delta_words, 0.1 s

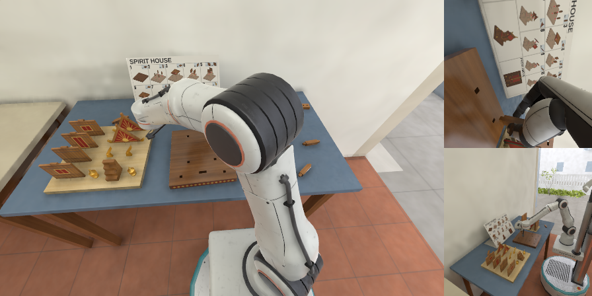R -59 539 579, 73 68 10, -10 -4 99, 4, tips 24 48 177, 22 82 179, 10 64 89, -15 61 79, -31 59 72. Base. Head -4 51. Camera 615, 0 78 63, 100 0 0

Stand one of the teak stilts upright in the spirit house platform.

R right 2 away 1 close 4t501510497i502489496m500500500r500500500l501500500 B500500500
